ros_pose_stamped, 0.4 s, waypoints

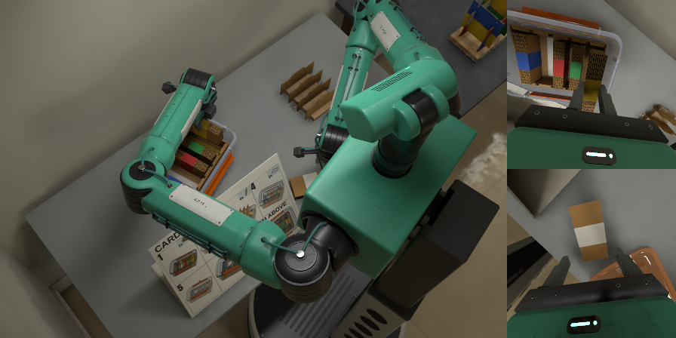R 227 -163 84, -1 3 -100, 77 -64 -3, 84. L 590 -47 159, 0 -1 -100, 14 -99 1, 26. Base. Camera -10 584 1749, 22 -35 -91, -80 -60 3
right_pose: {position: {x: 0.2269, y: -0.1632, z: 0.0841}, orientation: {x: -0.906, y: -0.422, z: -0.004, w: 0.017}}
right_gripper: {position: 0.0843}
left_pose: {position: {x: 0.5903, y: -0.0473, z: 0.1587}, orientation: {x: 0.997, y: 0.071, z: -0.002, w: 0.003}}
left_gripper: {position: 0.0258}
base: {forward: 0.0000, left: 0.0000, turn_left: 0.000}

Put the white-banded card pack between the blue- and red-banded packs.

right_pose: {position: {x: 0.2220, y: -0.1628, z: 0.0814}, orientation: {x: -0.903, y: -0.430, z: 0.001, w: 0.010}}
left_pose: {position: {x: 0.5896, y: -0.0481, z: 0.1586}, orientation: {x: 0.997, y: 0.071, z: -0.003, w: 0.003}}
left_gripper: {position: 0.0000}
base: {forward: 0.0004, left: -0.0009, turn_left: 0.001}
